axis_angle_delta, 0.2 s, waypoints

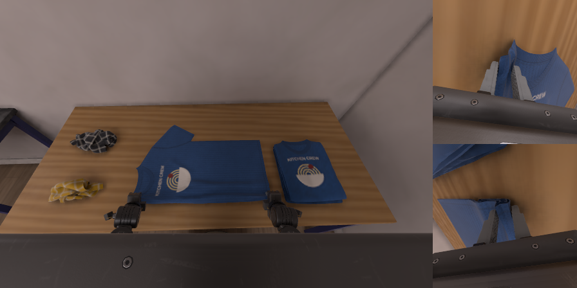R 352 -248 826, 57 -5 -82, -82 -2 -57, 24. L 340 371 825, 50 28 -82, 86 -4 51, 24. Base. Head 0 56. Camera 121 0 1629, 56 0 -83, 0 -100 0

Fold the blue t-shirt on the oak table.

right position: -2.2 0.1 3.8; rotation: -0.42 -0.90 -0.10 0.5; gripper: 4.0
left position: -1.9 -1.1 3.8; rotation: 0.49 0.86 0.12 0.1; gripper: 4.0
base: 0.0 0.0 0.0
